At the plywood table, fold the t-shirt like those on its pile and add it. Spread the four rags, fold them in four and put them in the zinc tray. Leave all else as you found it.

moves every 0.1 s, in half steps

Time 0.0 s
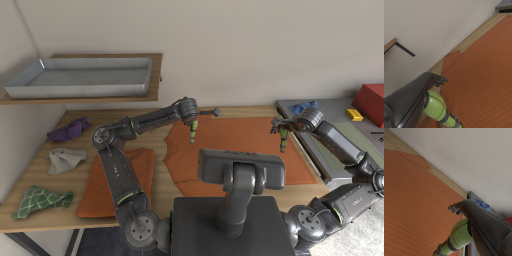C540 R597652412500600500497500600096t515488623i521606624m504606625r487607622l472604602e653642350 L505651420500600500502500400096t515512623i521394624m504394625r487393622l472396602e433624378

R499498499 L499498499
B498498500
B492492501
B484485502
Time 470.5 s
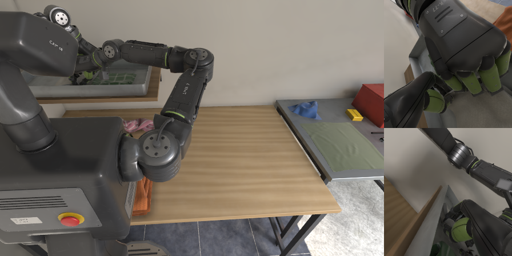C540 R396597431461587530408465482000t516545621i521559625m504559625r487556622l472557610e509567401 L394597456461590522408464485000t517454622i521440626m504442625r487447622l472445609e344564389

R505494497t500497501i499498499m500500499r500504500l500506500 Lt499504501i500503499m500498500r500493500l500494500
R505494497t499487503i499503500m500503500r500507500l500508500 L504494498501500499500t498513502i500498499m500495500r500493499l500493500
R507494498500500497500t499485502i500505500m500505500r500507500 L505494497t498515502i500497499r500492500l500492500
R507492498500502497500t499485502i500508501m500507501r500507500l500507500 L507492498500500497500t499516502i500492500m500493501r500492500l500493500
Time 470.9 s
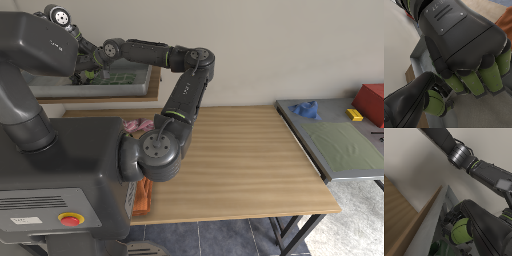C540 R397596431462588529408466482016t515532624i521563625m504563625r488563622l472565610e509567401 L395597456462590522408465485015t515467624i521438625m504438625r487438622l472437609e344564389

R504490498500502497500t500492501r500505500 L507492498500502497500t500508500i500494500m500495500l500493500
R505490497501502496500t500494500i500506500m500505500r500506500l500506500 L505490497501502496500t500506500i500494500m500494500r500493500l500493500
R505490497t500496500m500504500r500505500l500505500 L507490495501500496500t500504500i500496500m500495500r500495500l500494500
R507488498501502496500t500495500i500505500m500505500r500506500l500506500 L505488497500500494500t500506500i500494500m500494500r500494500l500494500
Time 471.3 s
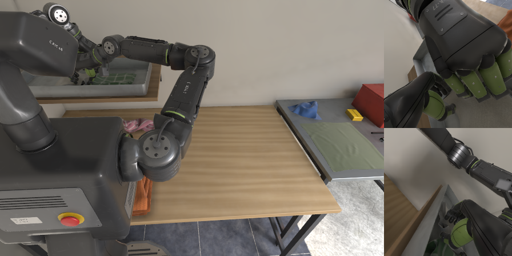C540 R398595430464588530407468483031t515524624i521570625m504570625r488571622l472572610e509565400 L397595456465591522407468485030t515476624i521431625m504430625r487430622l472428609e345564390

R507484498501502493500t500495500i500505500m500505500l500505500 L507484498500502492500t500506500i500495500m500495500r500495500l500495500
R508474497501504487500t500495500i500505500m500505500r500505500l500505500 L508474500502504489500t500505500i500495500m500495500r500495500l500495500
R510466495501506484500t500495500i500504500m500504500r500504500l500504500 L510464498502504486500t500504500i500496500m500496500r500496500l500496500
R508456491502506483500e482452484 L508456494502504483500
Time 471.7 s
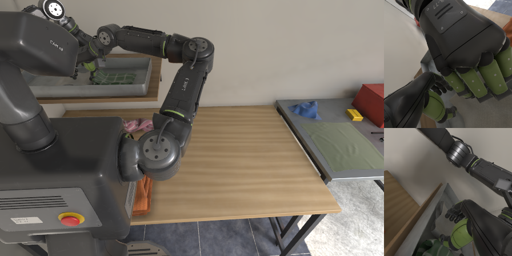C540 R400589430474591532404477486043t515518624i521575625m504576625r487576622l472578610e508559398 L399589456474594524404477488043t515482624i521424625m504424625r487424622l472422609e345563389

R508452488502506483500i500502500m500502500e481450483 L508452491502504483500t500502500l500498500
R508450485502506483500m500501500 L506450490501504484500r500499500
R508450485501506484500 L505450491501504484500
R506460487501504487500 L505460491501504487500
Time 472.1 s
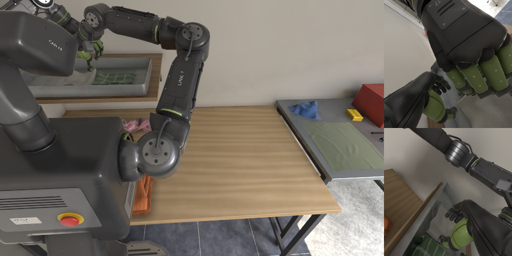C540 R402579428486593533401489490045t515517624i521577625m504577625r487577622l472579610e504549394 L400579455487596525401489491044t515483624i521424625m504424625r487423622l472421610e344562389

R505470491501502493500 L504472493500502492500
R502484494501502496500 L504486496501502496500
L503494497
R501498499500500500500
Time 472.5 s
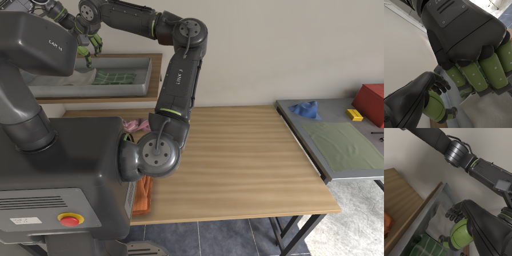C540 R403576427489594534401492491045t515517624i521577625m504577625r487577622l472579610e502546393 L401577454490596525401492492045t515483624i521424625m504424625r487423622l472421610e344561388

hold
hold
R501498496
hold
L504498496
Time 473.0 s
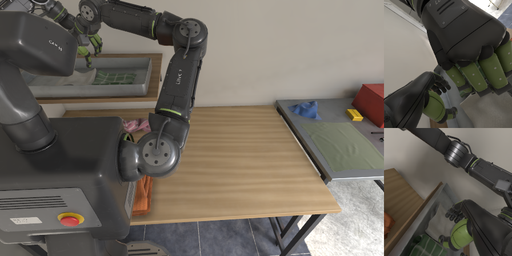C540 R402576427489594533401492491045t515517624i521577625m504577625r487577622l472579610e502546393 L401577454490596525401492492045t515483624i521424625m504424625r487423622l472421610e344561388

hold
hold
hold
B498498500
B494494500
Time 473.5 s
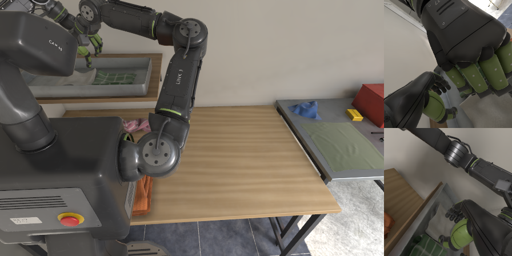C540 R403577427489594533401492491045t515517624i521577625m504577625r487577622l472579610e502546393 L401577454490596525401492492045t515483624i521424625m504424625r487423622l472421610e344561388

B487487500
B480480500
B474473500
B468467500
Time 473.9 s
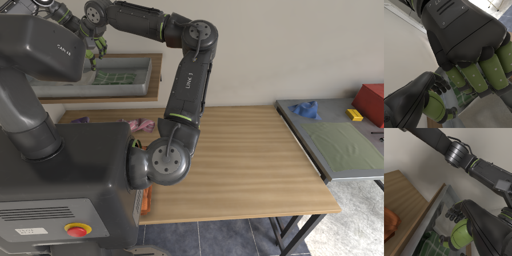C540 R411577420489594533401492491045t515517624i521577625m504577625r487577622l472579610e512546385 L409577447490596525401492492045t515483624i521424625m504424625r487423622l472421610e352561381

B463462500
B459458501
L499500499 B456454501
B453452500
